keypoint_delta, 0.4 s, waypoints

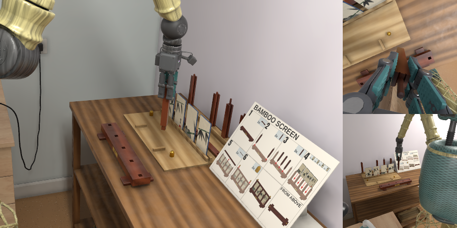R 41 557 1338, -1 100 0, -28 0 -96, 19. Base. Camera 849, 4 43 90, 99 -10 0

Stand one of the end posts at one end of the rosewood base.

R462516413501500475495500522
